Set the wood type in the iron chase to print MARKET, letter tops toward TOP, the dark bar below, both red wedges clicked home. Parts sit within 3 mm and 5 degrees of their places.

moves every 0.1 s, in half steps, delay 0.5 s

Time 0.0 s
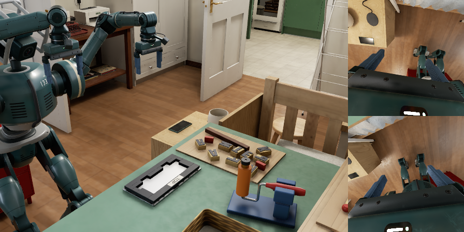C526 R406621562500600500431500428110e334585546 L474638636499600500430500429110e423599689

hold
R500496500 L500496500
R500488500e500488500 L500488500e500488500
R500474500e500472500 L500476500e500472500
R500462500e500460500 L500462500e500462500
R500452500e501458502 L500452500e499456498
R500448500e503458503 L500448500e500456497
R500454500e501460502 L500454500e499458498
R500458500e500460500 L500458500e500460500
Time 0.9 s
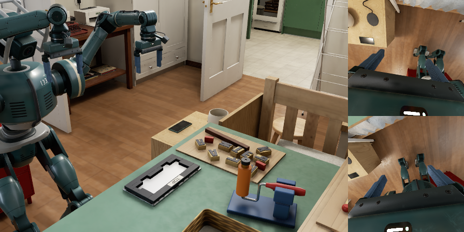C526 R406619562500600500431500428110e335585546 L474636636499600500430500429110e423599688

R500460500e502460499 L500458500e500460500
R500462500e499460498 L500462500e500460500
R500462500e500460500 L500462500e500460500
R500460500e500460500 L500460500e500460500
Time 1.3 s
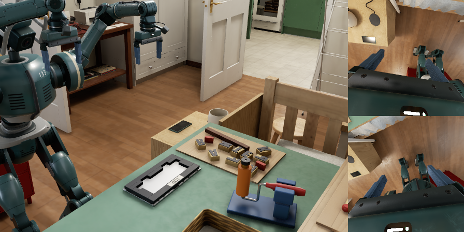C526 R406609562500600500431500428110e335576547 L474626636499600500430500429110e423590688

R500462500e500460500 L500462500e501460502
R500460500e500458500 L500460500e500460500
R500460500e499458498 L500460500e500460500
R500458500e500458500 L500458500e500458500
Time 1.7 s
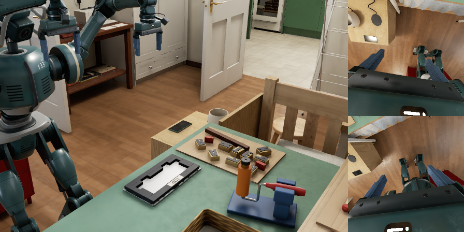C526 R406600562500600500431500428110e335567547 L474617636499600500430500429110e423581688

R500458500e500458500 L500458500e500458500
R500460500e500458500 L500460500e500458500
R500468500e497458497 L500468500e501462504
R500480500e497466497 L500480500e501472504
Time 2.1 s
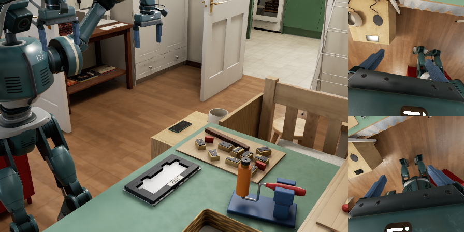C526 R406592562500600500431500428110e335558547 L474608636499600500430500429110e423572688

R500492500
hold
hold
hold
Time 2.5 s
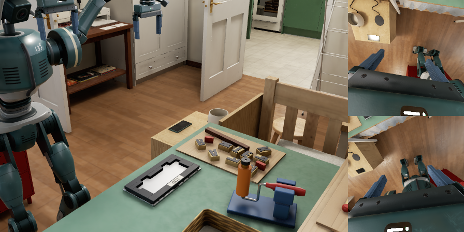C526 R406583562500600500431500428110e335549547 L474600636499600500430500429110e423563688

hold
B501500500
B505503497
B513509491
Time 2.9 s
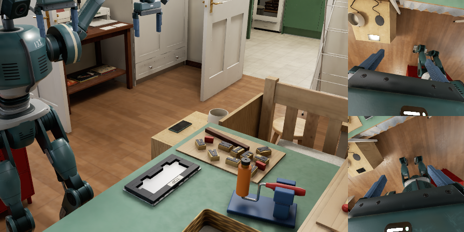C526 R406581562500600500431500428110e334545546 L474598636499600500430500429110e423559689

B522515485
B530520480
B538525475
B544529471
B549531468
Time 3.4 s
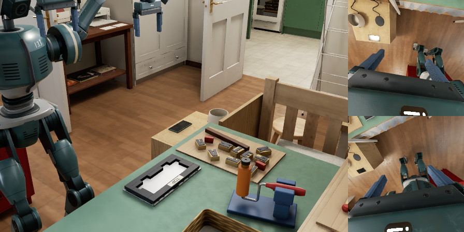C526 R406581562500600500430500428110e335545546 L475598635500600500430500429110e424559688

B551533467
B553534465
B553534465
B552533466
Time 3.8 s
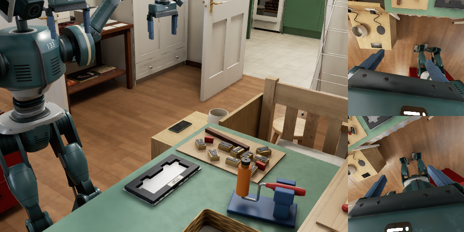C526 R419581554500600500426500433110e345545543 L492598622500600500425500434110e442559680

B549531468
B545528471
B539525474
B531521479
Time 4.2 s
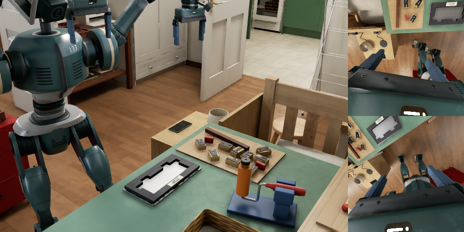C526 R436581542500600500420500440110e363545537 L515598604500600501419500441110e474559664

B523516484
B515510490
B506504496
hold
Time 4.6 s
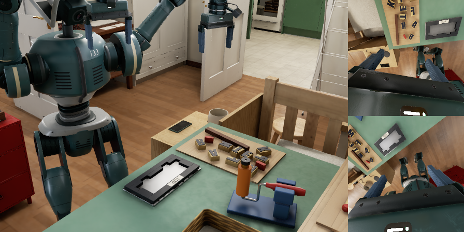C526 R455581525500600500414500449110e380545529 L540598578499600501414500450110e502559644

hold
hold
hold
hold
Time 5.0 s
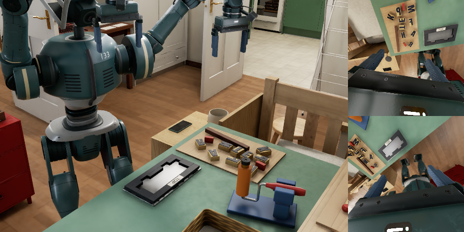C526 R462581518500600500412500452110e389545525 L549598568499600501412500453110e516559633

hold
hold
hold
hold
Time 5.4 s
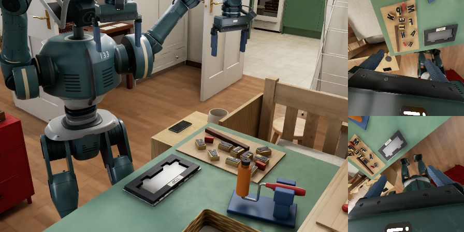C526 R462581519500600500412500452110e389545525 L549598568500600501412500453110e516559633

L501500502
L508504506498504501500
L519508513497510500500
L528512521494514499500
L536518528494518499500
L545528533494522499500e519536526
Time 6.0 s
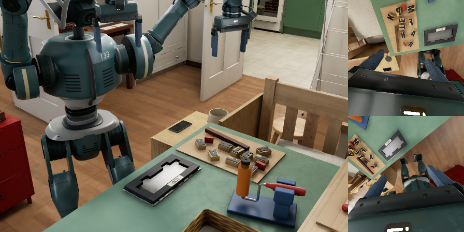C526 R462581518500600500412500452110e389545525 L549598568500600501412500453110e517559633

L551536536493528501500e523544528
L555546538493534501500
L555558538493540501500
L554570534493544501500
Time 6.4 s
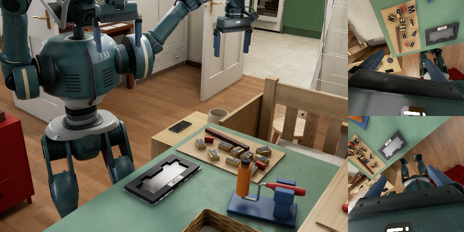C526 R462581518500600500412500452110e389545525 L552599570499600498409499459110e519563636

L550580526493550501500
L547590516494556499500e535588508
L541598502495560497500e536596499
L532606489495566497500e535596486
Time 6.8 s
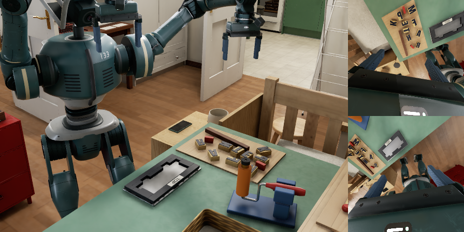C526 R462581518500600500412500452110e389545525 L561605577498600494403497475110e524573642

L525606474495570497500e532592476
L517604460495574497500e532588460
L507598445496576495500e526586450
L499592433498578494500e524580441
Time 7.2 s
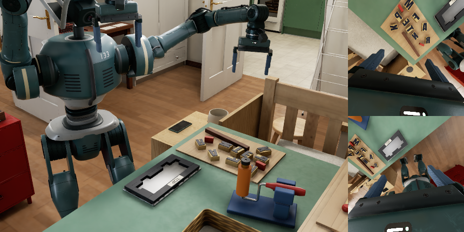C526 R462581518500600500412500452110e389545525 L573621584494599489401495510110e531590646

L493582423496580493500e519572432
L486568413495580491500e515560428
L481560412498578491500e512550423
L479546411498576488500e507540424
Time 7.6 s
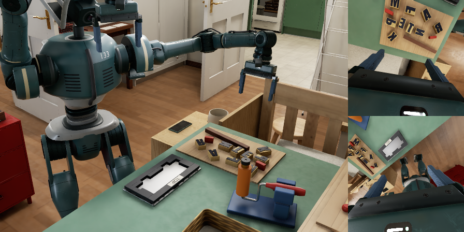C526 R462581518500600500412500452110e389545525 L580644581490599488417498556110e538610641

L476534414498570488500e504532427
L474524418498564488500
L476516424500558487500
L479510434501550489500
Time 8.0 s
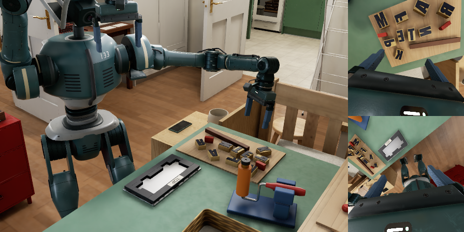C526 R462581518500600500412500452110e389545525 L579665564487599493469503595110e543626627

L481506446501542492500
L486502457499532493500
L489500471501522494500
L493500482500514497500
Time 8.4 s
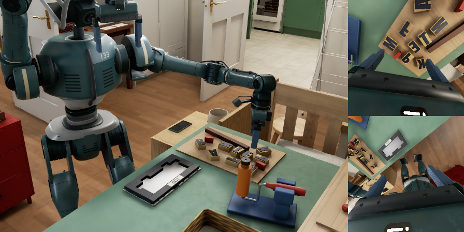C526 R462581518500600500412500452110e389545525 L574673545492600498522504597110e544634611

hold
hold
hold
L505512503500498500460
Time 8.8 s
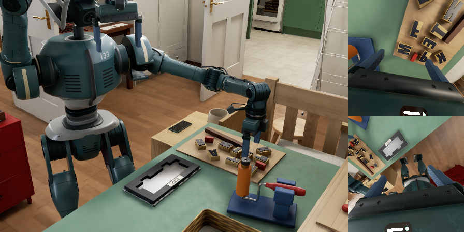C526 R462581518500600500412500452110e389545525 L571675534498600500550501586110e543636600

L508526506500498500460
L508536506500498500460
L507540505500498500460
L504544502
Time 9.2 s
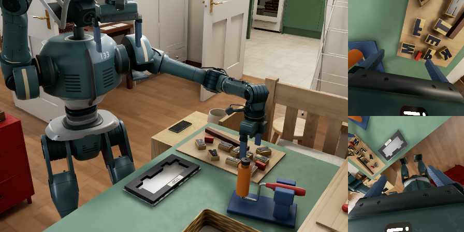C526 R462581518500600500412500452110e389545525 L570675531500600500558500582110e543636598

L501546502
L500542500
L500538500
L500532500
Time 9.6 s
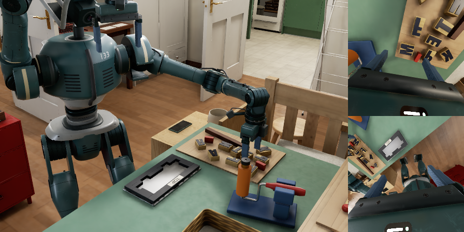C526 R462581518500600500412500452110e389545525 L571679531500600500557500582093e542637599

L498524501
L500514500
hold
L500502500
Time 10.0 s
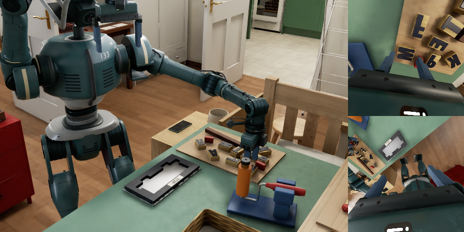C526 R462581518500600500412500452110e389545525 L572689532500600500556500583058e541640600

hold
hold
hold
R497500500 L500500500500500500481
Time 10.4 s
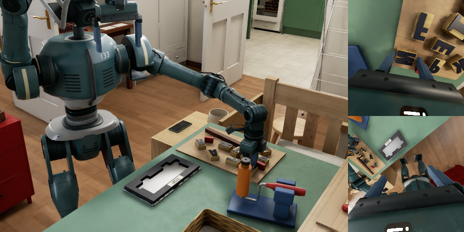C526 R462581518500600500412500452110e389545525 L572694532500600500556500583058e541642600

R493500498 L500496500
R489500496 L500480500
R483500496 L497460500500498500500
R476500493 L481446495500490500500
R471500493 L457444489500480500500
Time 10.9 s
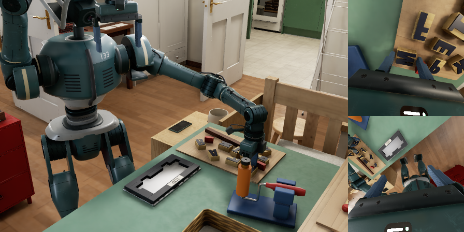C526 R462581518500600500412500452110e389545525 L572695532500600500556500583058e541642600

R467500491 L425454479498464501500
R463500489 L398468470498450501500
R459500488e459494498 L382482467498444501500
R456500487 L378490466500442503500e490514469
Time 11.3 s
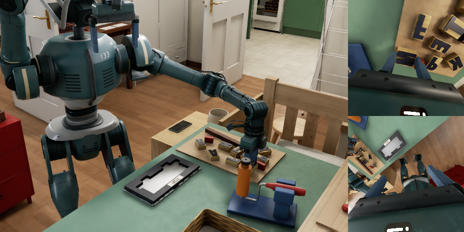C526 R459581517500600500412500452110e386545524 L571689532500600500555500584049e541641600

R456500487e458504483 L378496466500442503500e494502464
R454500486e456510472 L378498466500442503500e494494458
R453500484e455510477 L378500466500440503500e492492452
R452500485 L377500467500440503500e488490442
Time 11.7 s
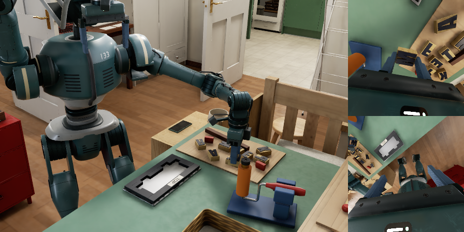C526 R451581515500600500412500452110e379544522 L553680527501600500529500596049e541641599

R454500489 L377500467500440503500e482496437
R456500487 L380500467500440503500e475494429
R459500488 L385504468500444503500e473488429
R461500488 L395508470498448501500e466498434
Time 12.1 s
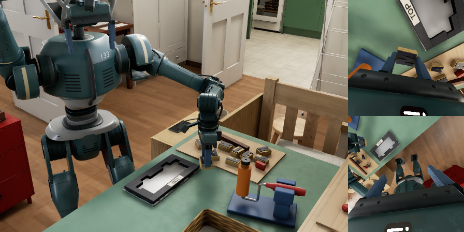C526 R442581512501600500412501452110e370545519 L528679519501600500486500599049e539643592

R467498491 L413510476498456501500e463512445
R471500493e476514486 L431514482500464503500e464518457
R476500493e479516481 L454520489500476503500
R481500492e483514483 L476522493500488500500
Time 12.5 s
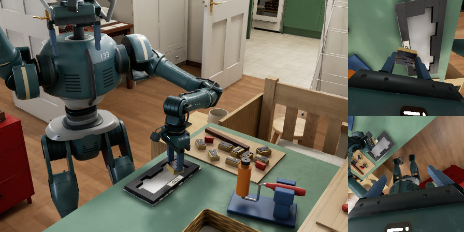C526 R432581509501600500412500452110e360546517 L502680512500600500445500584049e536641578

R486500496 L493516498500496500500
R492500499
R497500500 L502502499
hold
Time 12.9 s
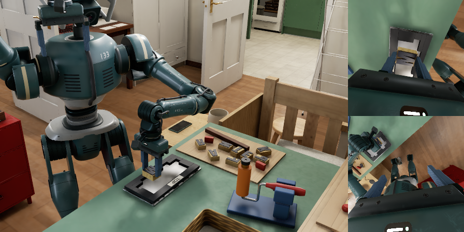C526 R425581507501600500412500452110e354548515 L484682506500600500423500564049e528642566

L500500500
hold
L503500500
L513506500
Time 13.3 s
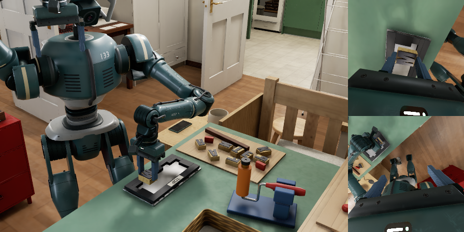C526 R422581506500600500412500452110e351550513 L482685506500600500421500561049e526644564

L522516498
L517532499
L506542501500498500500
L500536500
L500522497
L502512496
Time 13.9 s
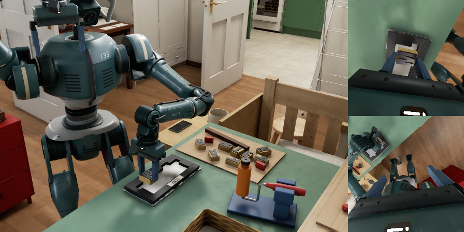C526 R422581506500600500412500452110e351550513 L483685506500600500421500562049e527644565

L501506494
L499502496
hold
hold
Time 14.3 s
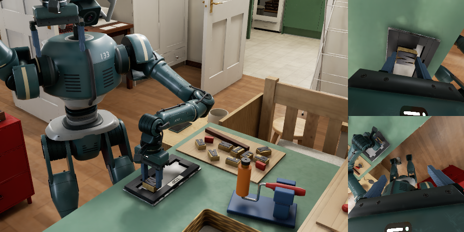C526 R422581506500600500412500452110e351550513 L486692506500600500421500561049e527647567

L500502497498500501510
L500502497498500501508
L500502500500500500500
hold
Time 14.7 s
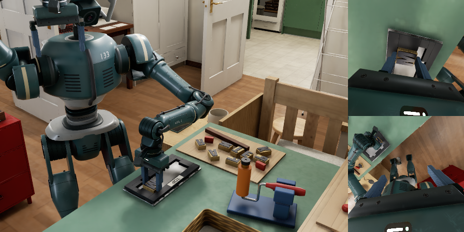C526 R422581506500600500412500452110e351550513 L486695505500600500421500561049e526648567

L500496500
L501480502
L504462505500502500500
L518452516500506500500
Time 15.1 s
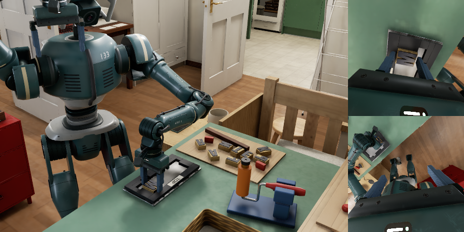C526 R422581506500600500412500452110e351550513 L486695505500600500421500561057e526648567

L538450533500514500500
L560456554500522500500
L577470571502528499503
L585484578502532499500
L587492581500532500500
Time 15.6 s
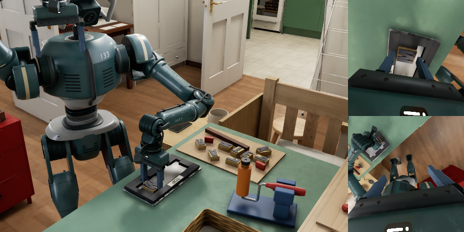C526 R422581506500600500412500452110e351550513 L486692505500600500421500561057e527646567

L587496581500532500500
L587500581502534499500
L587502581502534499500
L587504581502532499500
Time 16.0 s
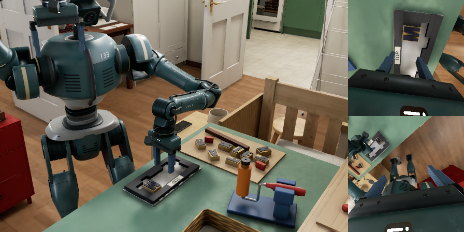C526 R422581506500600500412500452110e351550513 L496682514500600499429500570057e536641579

L582506575502530499500
L576510570502528499500
L563514557500524500500
L550516545499520498500
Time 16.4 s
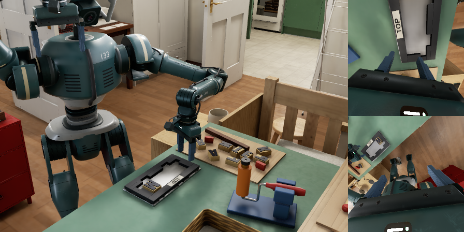C526 R422581506500600500412500452110e351550513 L516681534500600499451500587060e543634603

L530520527502512499500
L514522514502506499500
L505518503
hold
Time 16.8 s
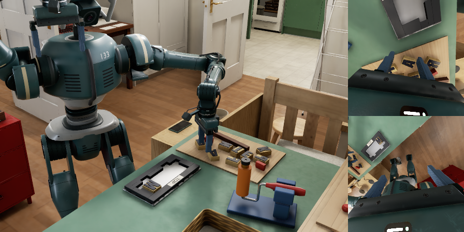C526 R422581506500600500412500452110e351550513 L532681548500600500469500595060e543626624

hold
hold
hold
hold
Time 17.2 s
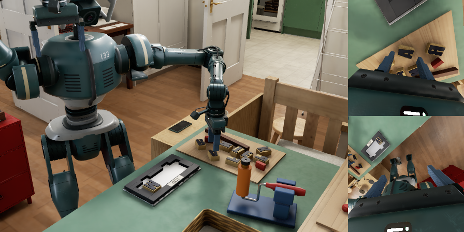C526 R422581506500600500412500452110e351550513 L541686557500600500481500598060e542622631

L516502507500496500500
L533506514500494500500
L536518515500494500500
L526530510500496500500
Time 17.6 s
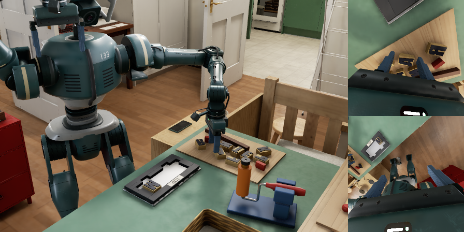C526 R422581506500600500412500452110e351550513 L541687557500600500482500598060e542622631

L515532506500498500500
L504528502
L500518500
L499508498
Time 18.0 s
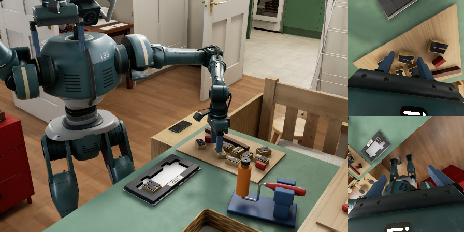C526 R422581506500600500412500452110e351550513 L544687558500600500479500598060e542621632

hold
L498502501
hold
hold
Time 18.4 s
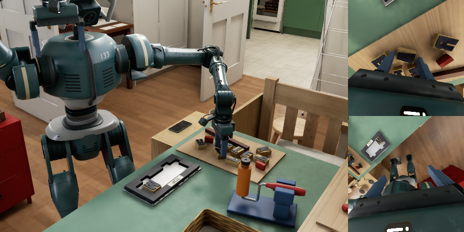C526 R422581506500600500412500452110e351550513 L548693560500600500477500597060e541622632

L500500500500500500479
hold
hold
hold
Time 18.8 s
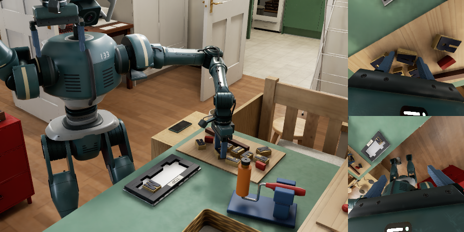C526 R422581506500600500412500452110e351550513 L548695560500600500477500597060e542622632

L500496500
L500480500
L499462498500498500500
L488450489500494500500
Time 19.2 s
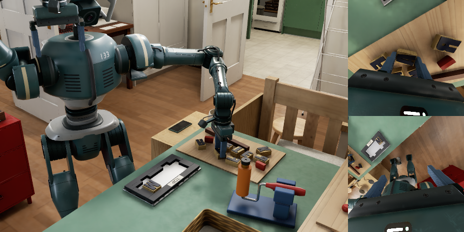C526 R422581506500600500412500452110e351550513 L548695560500600500477500597051e542622632

L472446476500490500500
L445454455500482500500
L422466437498474501500e513528437
L412480428500470503500e513532419
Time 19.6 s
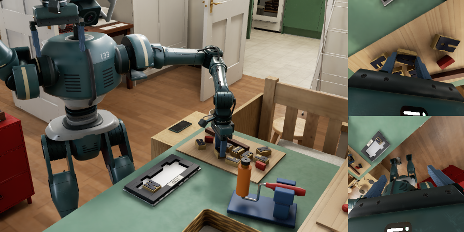C526 R422581506500600500412500452110e351550513 L548693560500600500477500597049e541622633

L406488424501468502500
L404494424500466500500
L404498424498466501500
L405502426498468501500
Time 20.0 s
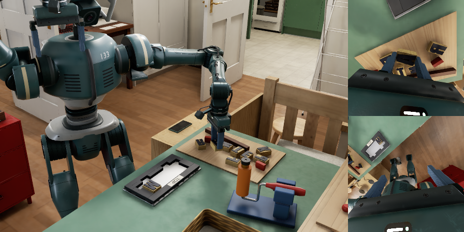C526 R422581506500600500412500452110e351550513 L544683556500600500472500596049e542623629

L408504426498468501500
L412508428498468501500
L418512435500472503500
L434518448501478502500
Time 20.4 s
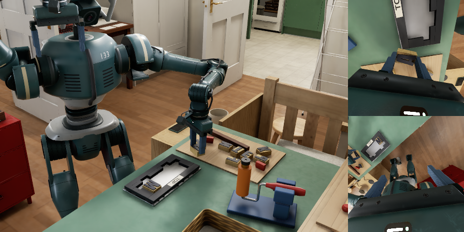C526 R422581506500600500412500452110e351550513 L522679538500600500448500586049e544631609

L451524460500482500500
L471528477
L487528490498496501500
L497518497
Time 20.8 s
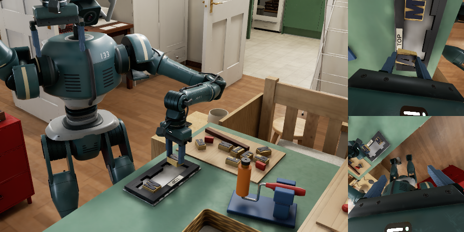C526 R422581506500600500412500452110e351550513 L502680522500600500430500571049e539639586

hold
hold
L500500500
hold
